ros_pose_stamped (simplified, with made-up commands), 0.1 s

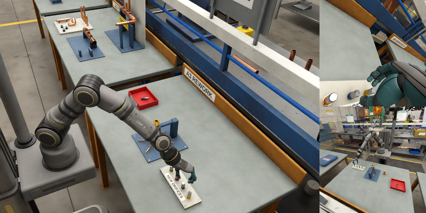R 483 -292 90, 0 1 -100, 71 -71 -1, 30, tips 13 18 104, 21 61 106, 5 61 106. Base. Camera 55 -862 1024, 37 69 -63, 89 -45 3
pose: {position: {x: 0.4826, y: -0.2924, z: 0.0898}, orientation: {x: -0.923, y: -0.384, z: -0.001, w: 0.003}}
gripper: {position: 0.0304}
thumb: {thumb_x: 0.0125, thumb_y: 0.0179, thumb_z: 0.1045}
index: {index_x: 0.0205, index_y: 0.0607, index_z: 0.1058}
middle: {middle_x: 0.0050, middle_y: 0.0611, middle_z: 0.1056}
base: {forward: 0.0000, left: 0.0000, turn_left: 0.000}

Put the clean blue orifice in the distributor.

pose: {position: {x: 0.4825, y: -0.2926, z: 0.0897}, orientation: {x: -0.923, y: -0.384, z: 0.001, w: 0.001}}
thumb: {thumb_x: 0.0127, thumb_y: 0.0181, thumb_z: 0.1045}
index: {index_x: 0.0205, index_y: 0.0609, index_z: 0.1058}
middle: {middle_x: 0.0050, middle_y: 0.0610, middle_z: 0.1056}
base: {forward: 0.0000, left: 0.0001, turn_left: 0.000}
